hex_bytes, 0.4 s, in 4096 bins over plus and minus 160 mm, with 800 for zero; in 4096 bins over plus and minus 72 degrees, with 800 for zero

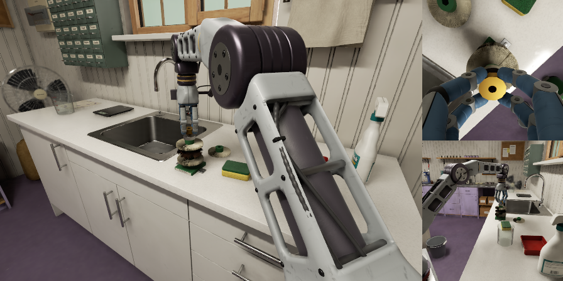R -76 252 659, 0 100 0, 17 0 -98, 12, tips 19 -14 146, 18 14 146, -18 13 146, -18 -14 145. Base. Head -14 24. Camera 407, 0 41 91, 100 0 0

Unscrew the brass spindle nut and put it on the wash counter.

8088098008037F4A0AC2F7F674682180090783F80090683E80070083E800800800800800
